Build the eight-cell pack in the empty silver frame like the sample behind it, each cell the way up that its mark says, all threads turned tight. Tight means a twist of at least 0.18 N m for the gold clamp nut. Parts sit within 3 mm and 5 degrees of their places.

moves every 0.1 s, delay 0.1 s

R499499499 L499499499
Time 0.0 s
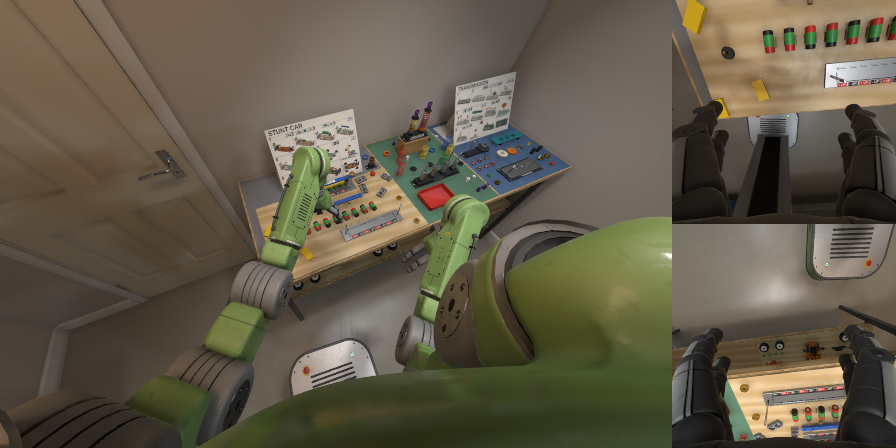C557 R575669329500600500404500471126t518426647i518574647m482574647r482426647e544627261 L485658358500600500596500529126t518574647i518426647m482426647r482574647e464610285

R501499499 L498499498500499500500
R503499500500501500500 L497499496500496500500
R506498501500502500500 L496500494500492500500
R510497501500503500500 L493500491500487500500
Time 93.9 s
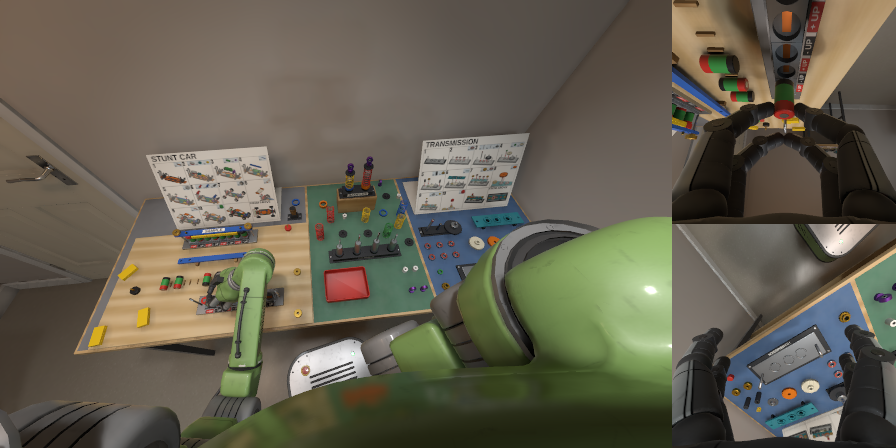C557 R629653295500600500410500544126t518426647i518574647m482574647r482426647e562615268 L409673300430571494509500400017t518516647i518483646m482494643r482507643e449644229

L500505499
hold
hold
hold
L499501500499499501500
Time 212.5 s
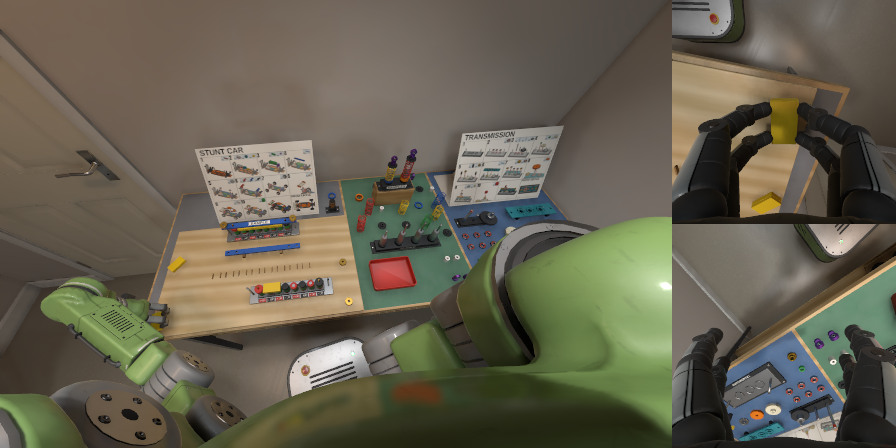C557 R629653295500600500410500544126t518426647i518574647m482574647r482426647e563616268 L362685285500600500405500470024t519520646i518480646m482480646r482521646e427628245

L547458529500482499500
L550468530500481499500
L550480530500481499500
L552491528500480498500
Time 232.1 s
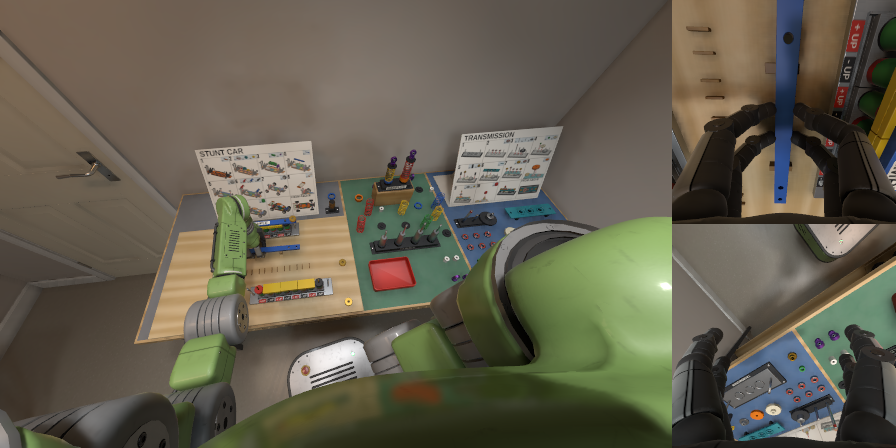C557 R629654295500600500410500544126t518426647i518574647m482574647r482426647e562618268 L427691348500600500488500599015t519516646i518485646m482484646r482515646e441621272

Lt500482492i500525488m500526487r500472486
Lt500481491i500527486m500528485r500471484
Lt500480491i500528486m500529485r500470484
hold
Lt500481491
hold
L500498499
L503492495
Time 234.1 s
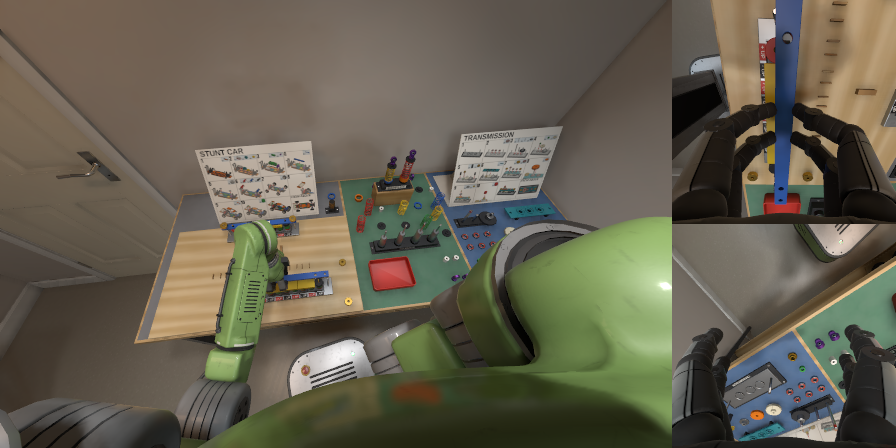C557 R629654295500600500410500544126t518426647i518574647m482574647r482426647e562618268 L456670312499600501487499599014t519515645i518485645m482485645r482515646e449620236

L501502497
hold
hold
L499500500
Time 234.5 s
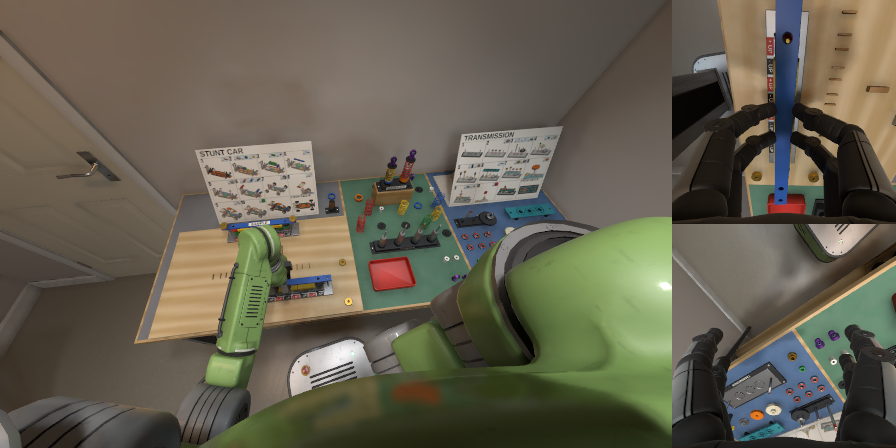C557 R629654295500600500410500544126t518426647i518574647m482574647r482426647e562618268 L458671310500600500487500599014t519515645i518485645m482485645r482515646e449621234

L499501500i500527487m500528486r500471485
L499503499
L500504499
L500505499
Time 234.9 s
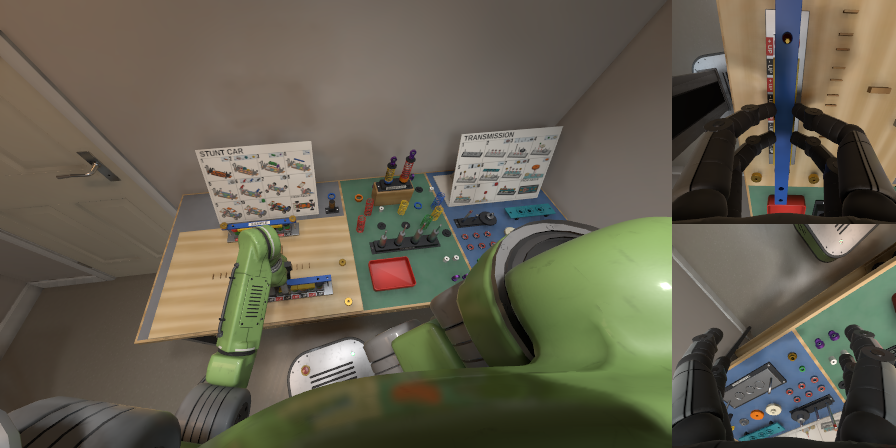C557 R629654295500600500410500544126t518426647i518574647m482574647r482426647e562618268 L458672310500600500487500599014t519515645i518485645m482485645r482515646e449621235

L499505499
L499505499
L499505499
L499505499
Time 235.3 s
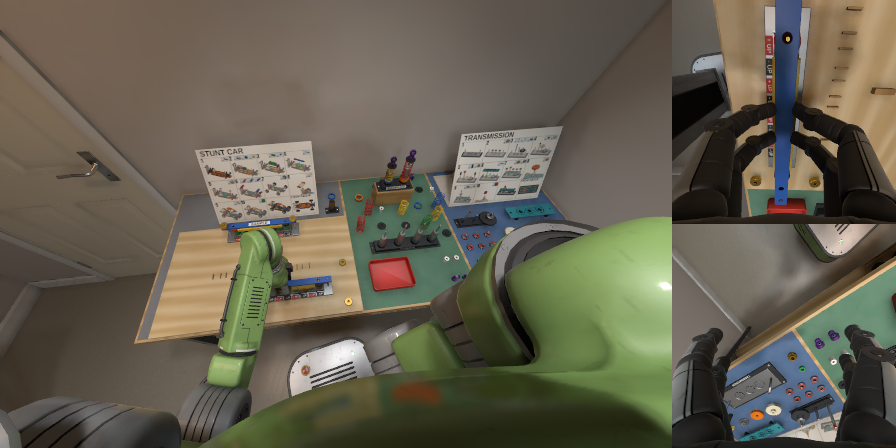C557 R629654295500600500410500544126t518426647i518574647m482574647r482426647e562618268 L458675310500600500487500599014t519515645i518485645m482485645r482515646e449622234

L499505500
L500504500
L500503499
hold
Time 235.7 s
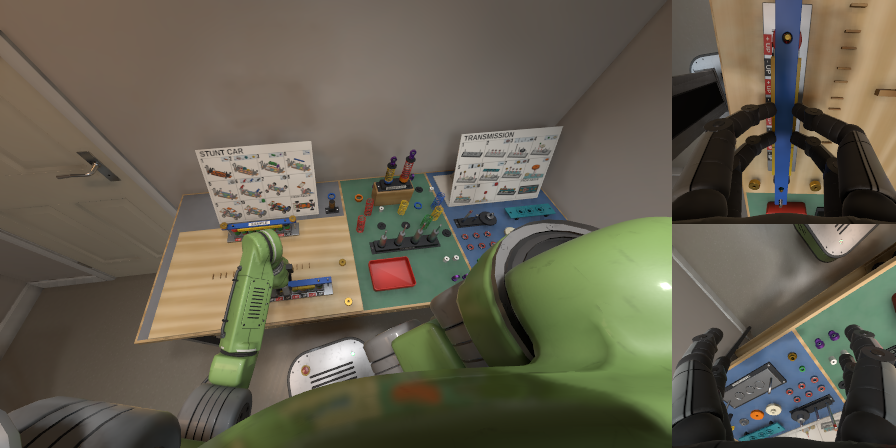C557 R629654295500600500410500544126t518426647i518574647m482574647r482426647e562618268 L458677310500600500487500599014t519515645i518485645m482485645r482515646e449623234

hold
L499500499t500486494i500521491m500522491r500478490
Lt500495498i500507497m500508497r500492497
Lt500501500i500499500m500499500r500501500
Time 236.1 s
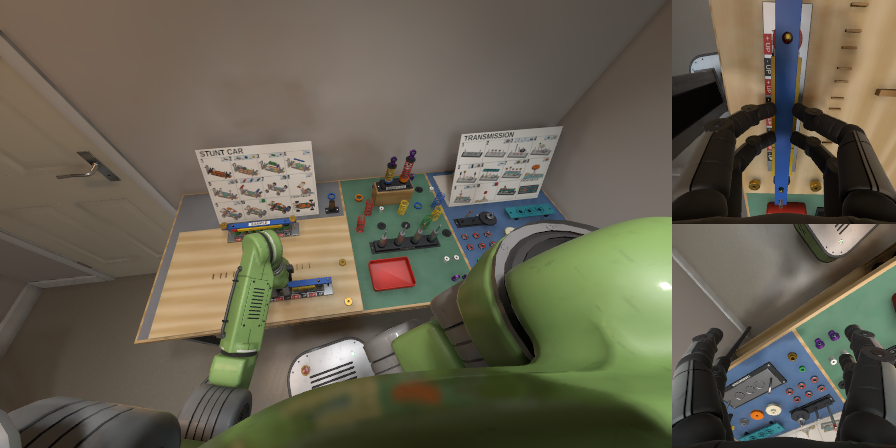C557 R629654295500600500410500544126t518426647i518574647m482574647r482426647e562618268 L458677310500600500487500599014t519515645i518485646m482484646r482515646e449623234

Lt500501500i500499500m500499500
Lt500502500i500499500m500499500r500502500
Lt500502500i500499500m500499500r500502500
hold
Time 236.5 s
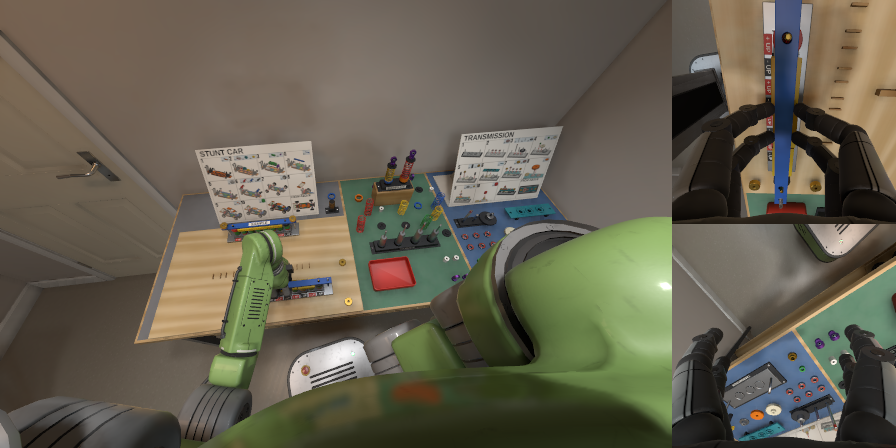C557 R629654295500600500410500544126t518426647i518574647m482574647r482426647e562618268 L458677310500600500487500599019t519517646i518482646m482482646r482517646e449624234

hold
hold
Lt500499500r500501500
L499498499
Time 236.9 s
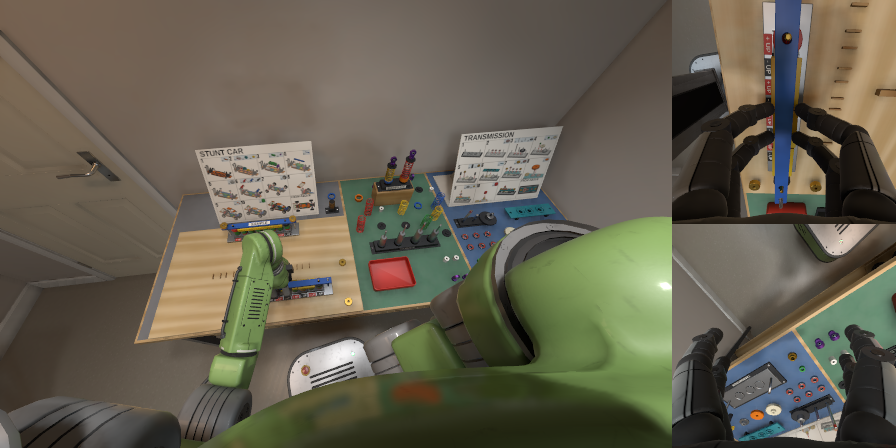C557 R629654295500600500410500544126t518426647i518574647m482574647r482426647e562618268 L458677310500600500487500599020t519519646i518482646m482482646r482517646e449623234

L500493499500499500500
L503487499500497500500m500501500
L511480497500491500500t500501500m500499500
L520478495500483500500i500499500r500501500
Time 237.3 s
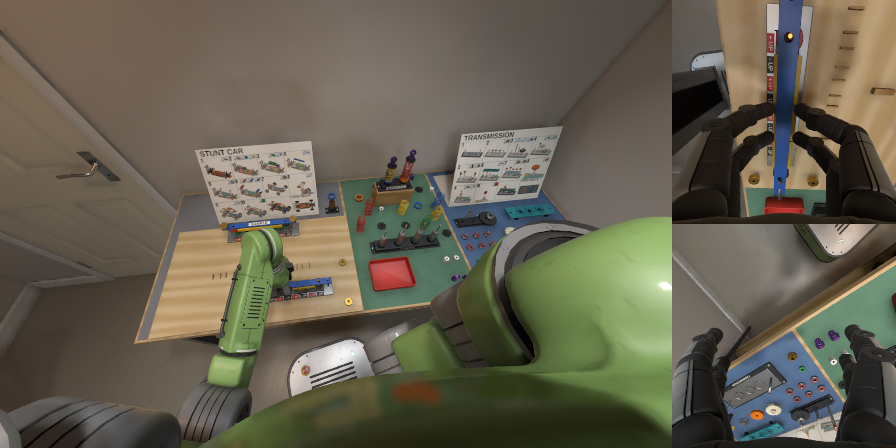C557 R629654295500600500410500544126t518426647i518574647m482574647r482426647e562618268 L459673310500600500483500599019t519518646i518482646m482482646r482518646e449622234

L533485493500474500500t500501501r500501501
L544493492500466500500t500501501i500499501
L551498491500460499500
L555501490500456499500
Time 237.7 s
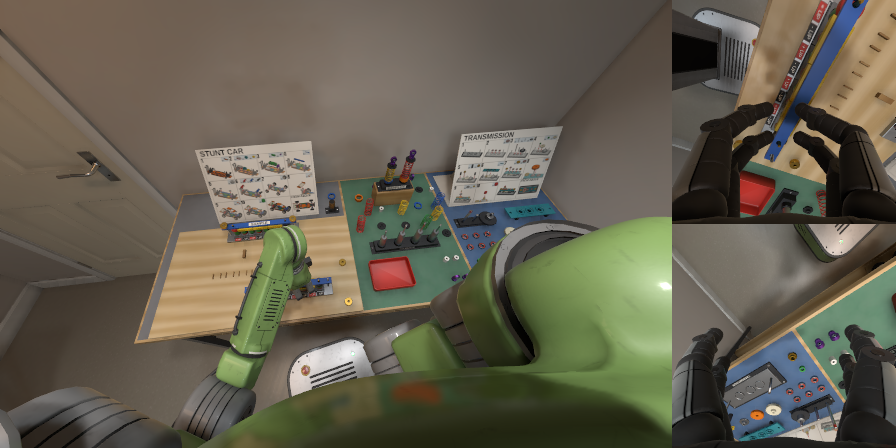C557 R629654295500600500410500544126t518426647i518574647m482574647r482426647e562618268 L475667307499600500443499582022t519519647i518481646m482481646r482519647e450623236

L556505489500455499500e512508514
L554510489500457499500e514508513
L548520490500462499500
L539528492500468498500
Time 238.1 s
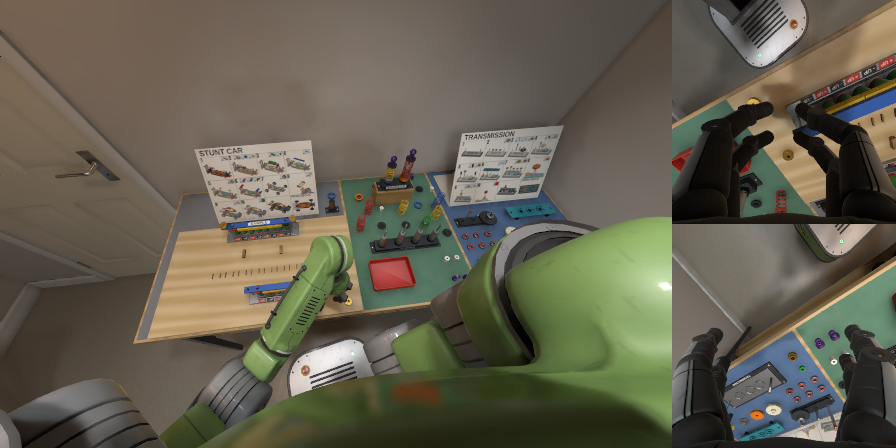C557 R629653295500600500410500544126t518426647i518574647m482574647r482426647e562617268 L499670303498600500405498530022t519519647i518481647m482481646r482519647e455625241

L527531495500477498500
L515531497500486499500
L507523498500494499500
L501514499
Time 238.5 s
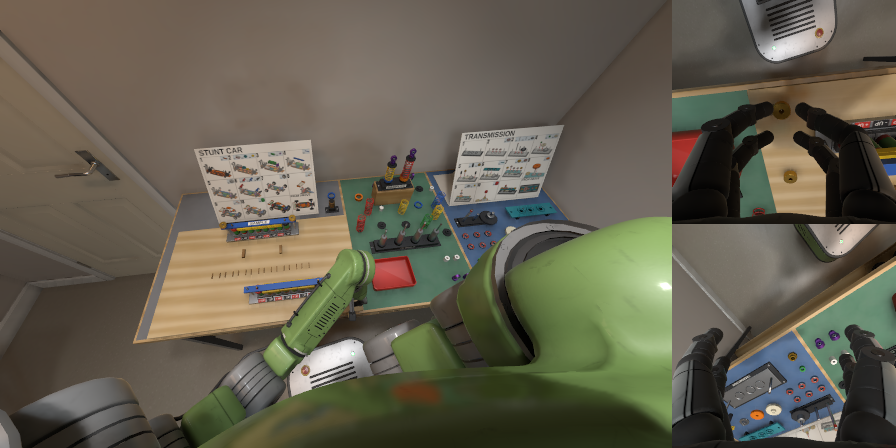C557 R629653295500600500410500544126t518426647i518574647m482574647r482426647e562617268 L510683301499600500400499500022t519519647i518481647m482481646r482519647e460633244

L499506499
hold
hold
hold
L500503500
